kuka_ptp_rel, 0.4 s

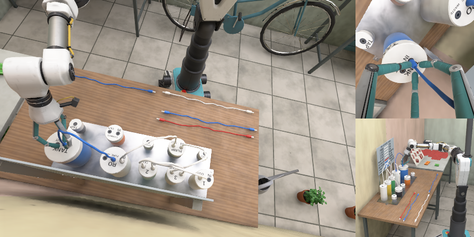R joints 54 77 -47 87 76 -74 16, 596 -656 206, 36 -6 -93, 92 -15 36, 19, tips 0 -14 198, 14 10 199, -14 9 199. Torso joints 369. Base. Camera 808 -358 909, -36 17 -92, 13 98 13

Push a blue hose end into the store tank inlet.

PTP_REL {A1 -0.02, A2 -0.02, A3 0.02, A4 -0.07, A5 -0.01, A6 0.00, A7 -0.06}
GRIP(11.4)
SET_thumb({thumb_x 0.0, thumb_y 2.2, thumb_z 1.2})
SET_index({index_x -2.2, index_y -3.0, index_z 0.0})
SET_middle({middle_x 3.5, middle_y -3.3, middle_z 0.1})
